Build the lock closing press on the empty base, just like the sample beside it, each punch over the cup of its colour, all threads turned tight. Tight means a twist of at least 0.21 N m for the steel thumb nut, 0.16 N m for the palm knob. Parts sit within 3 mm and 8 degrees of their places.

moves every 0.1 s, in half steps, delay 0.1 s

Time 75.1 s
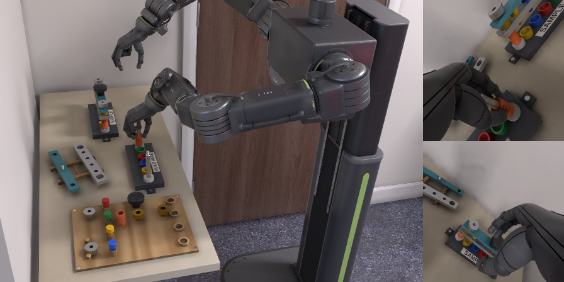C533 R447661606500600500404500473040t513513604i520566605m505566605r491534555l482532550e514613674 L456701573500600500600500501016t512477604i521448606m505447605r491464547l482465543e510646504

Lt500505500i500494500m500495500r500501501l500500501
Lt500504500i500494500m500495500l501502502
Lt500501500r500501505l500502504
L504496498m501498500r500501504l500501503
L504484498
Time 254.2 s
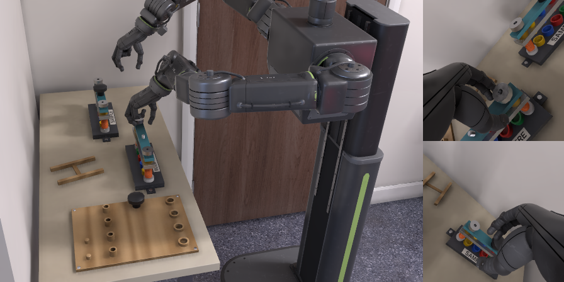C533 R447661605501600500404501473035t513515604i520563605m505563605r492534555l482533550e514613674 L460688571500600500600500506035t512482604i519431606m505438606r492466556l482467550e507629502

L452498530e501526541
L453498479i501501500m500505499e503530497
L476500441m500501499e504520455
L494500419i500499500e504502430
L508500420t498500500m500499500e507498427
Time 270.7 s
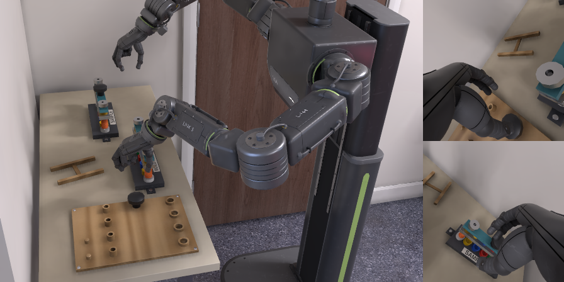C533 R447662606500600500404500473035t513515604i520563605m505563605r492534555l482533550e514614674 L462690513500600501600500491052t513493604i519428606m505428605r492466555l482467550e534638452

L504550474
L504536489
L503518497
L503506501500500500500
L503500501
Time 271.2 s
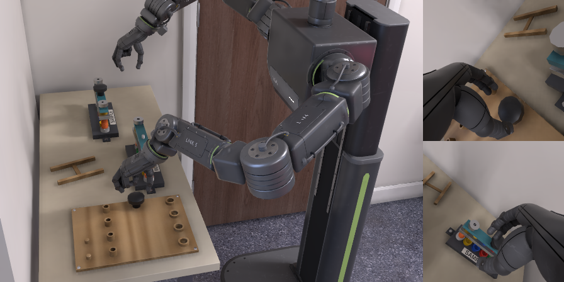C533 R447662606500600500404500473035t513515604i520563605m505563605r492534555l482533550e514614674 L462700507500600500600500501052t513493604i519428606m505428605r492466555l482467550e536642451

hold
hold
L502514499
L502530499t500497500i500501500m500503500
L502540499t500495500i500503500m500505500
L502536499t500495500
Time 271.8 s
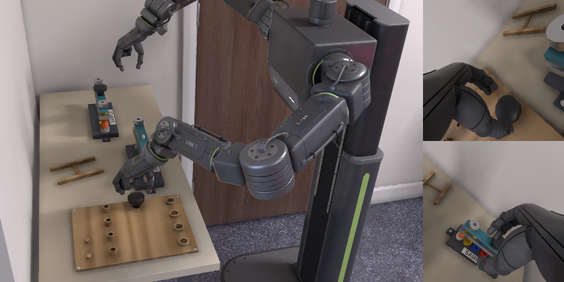C533 R447662606500600500404500473035t513515604i520563605m505563605r492534555l482533550e514614674 L462702508500600500600500501051t513493604i519428606m505429605r492466555l482467550e536643452

L503522501t500495500i500503500m500505500
L503510501500500500500t500496500i501504500m500505500
L503502501t499496500i501505500m500505500
Lt499501500i500505500m500499500
Li500506500
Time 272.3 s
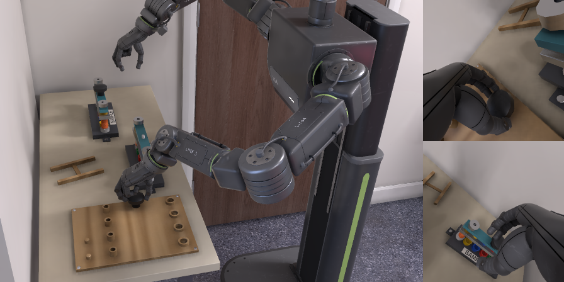C533 R447662606500600500404500473035t513515604i520563605m505563605r492534555l482533550e514614674 L462707508500600500600500501040t513487605i520434606m505435605r492466555l482467550e536646453

Lt501494499i499503499m500503499
Lt501487498i499504499m500506499r500500498l501500498
L502496499t501489499i499502499
L502484499t501489499i500504499r500500498
L502466499500498500500i500506499m500505499r500500498l500500498
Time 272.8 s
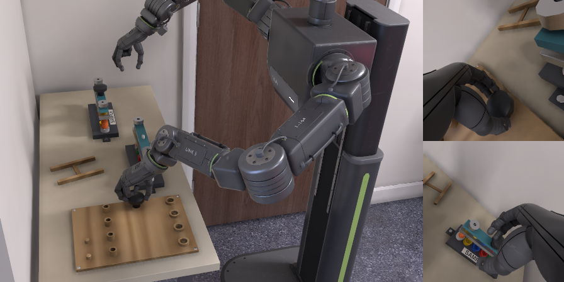C533 R447662606500600500404500473035t513515604i520563605m505563605r492534555l482533550e514614674 L462707508500600500600500501038t513487604i520435605m505436605r492466554l482467548e536646453

L501436508500490500500r500500498e487468501
L501410522500480500500r500500498l500500498e475458509
L503394545500468500500r500500498l500500498e455446527
L503396565500460500500e434426549
L500406583500454500500t501487498i499506499m500506498r500500498l500499498e420402571
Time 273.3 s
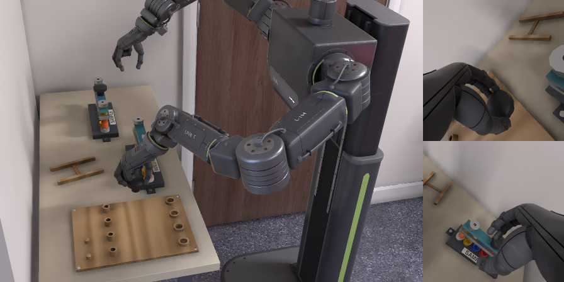C533 R447662606500600500404500473035t513515604i520563605m505563605r492534555l482533550e514614674 L462694511500600500599500511038t513487604i520436605m505436605r492466551l482467545e532640454

L499418597500452500500t502486497i499507499m500507498r500500498e413364600
L499430606499450498500t502485497e418348629
L502442611497450499500r499499499l500499499e432346656
L503456615498450501500e450370672
L501474616498452501500i499508499e467406675
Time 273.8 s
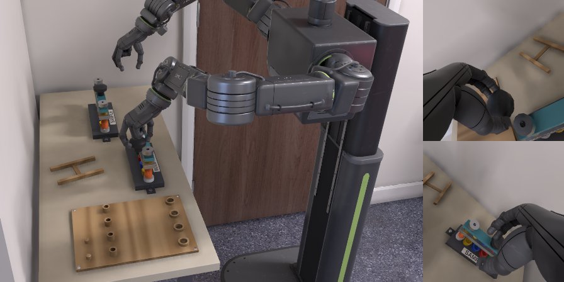C533 R447661606500600500404500473035t513515604i520563605m505563605r492534555l482533550e514614674 L462677531501600500590499545038t513486604i520436605m505436605r492466548l482466543e516613475

L501498605501460502500e477452655
L502518587500470500500r500499499e484488626
L502530554500482500500
L503530525
L503522507
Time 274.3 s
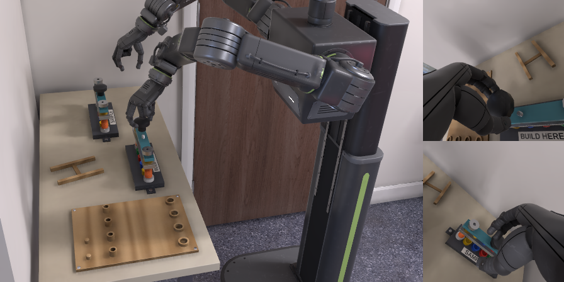C533 R447662606500600500404500473035t513515604i520563605m505563605r492534555l482533550e514614674 L462677552501600499574500567038t513486604i520436605m505436605r491465547l482465543e511602506

hold
hold
hold
Lt500485497r500499500
L504502498501500502500
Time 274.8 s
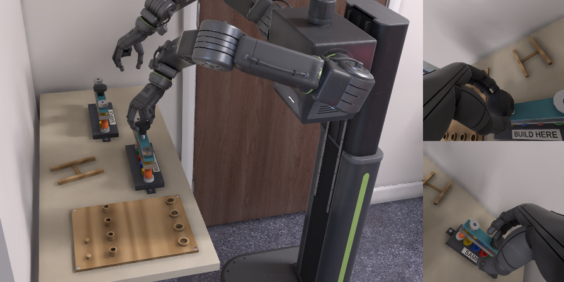C533 R447662606500600500404500473035t513515604i520563605m505563605r492534555l482533550e514614674 L462680553501600499573500568038t513486604i520436605m505436605r491465547l482465543e510604508

L505506498
L507510497
L505510498
L504512498
L502510499
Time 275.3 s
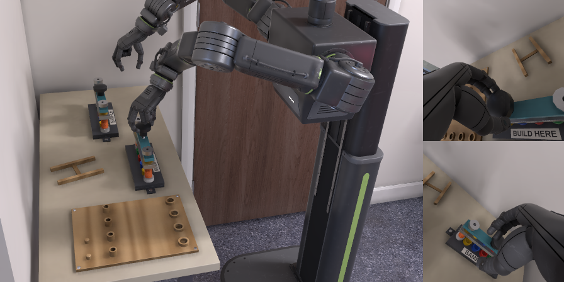C533 R447662606500600500404500473035t513515604i520563605m505563605r492534555l482533550e514614674 L463682553500600500573500568038t513486604i520436605m505436605r492464547l482465543e510604508

L502508499
hold
hold
L502498499500522500500t501482497i499509499m500509498e497518473
L502498499502550499500t502471492i498515497m500515496e498526442
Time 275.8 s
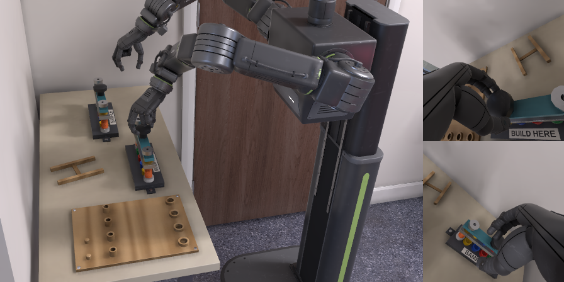C533 R447662606500600500404500473035t513515604i520563605m505563605r492534555l482533550e514614674 L463683553500600500573500568037t513486604i520436605m505436605r492464547l482465543e510606508

L500498500502588499500t503466489i498518496m500517494e504526411
L500498500503614501500t504465487i498520495m500519493
L500498500501632502500e522502398
L503498501501638502500t504464487i498518495
L503498501500640500500
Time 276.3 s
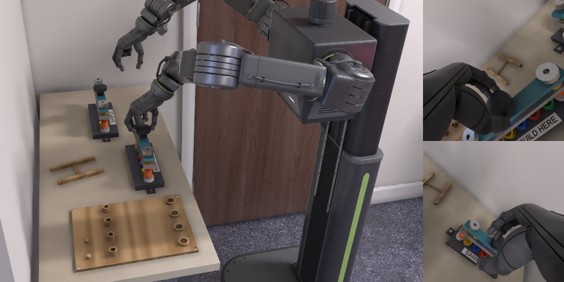C533 R447661606500600500404500473035t513515604i520563605m505563605r492534555l482533550e514614674 L462683553501600500599499514036t512486604i520437605m505437605r492464547l482465543e511609491

L504500500502636499500e523516433
L504498500502628499500
L503498501503618501500
L503498501503614503500e497602475
L503498501503622501500
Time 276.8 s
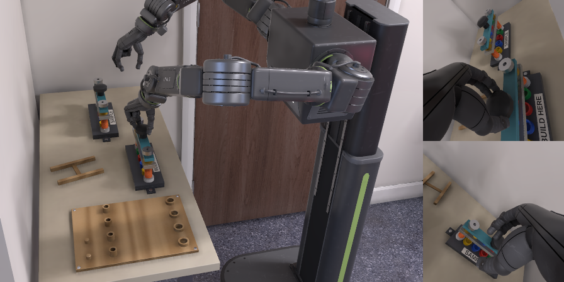C533 R447662606501600500404500473035t513515604i520563605m505563605r492534555l482533550e514614674 L462683553501600499567498426036t511486604i520437605m505437605r492464547l482465543e515612478

L504498500503624501500t503477494i499511498m500511497
L505498502504612500500t500496500i500502500m500502500
L505498502504570500500t499501500i500499500m500499500
L504498500502498499500t499501500i500498500m500498500
L501500502500446500500t499500500i500498500m500497500e507474477
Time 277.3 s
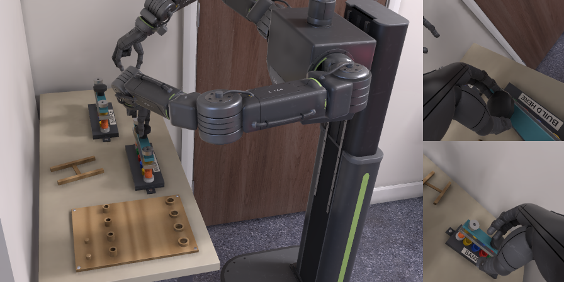C533 R447662606501600500404500473035t513515604i520563605m505563605r492534555l482533550e514614674 L462683554500600500494500400040t513489605i521436605m505437605r492464547l482465543e513632481

L493498508498434501500t499500500i500497500m500497500
L477498512501446502500t500505499i500495500m500495500r500501502l500501502
L454498505500458500500t501503499i499497500m500497500r500502503l501502503
L450500487500462500500t501499500r500502505l500501504
L480500450500464500500t501496500r500501504
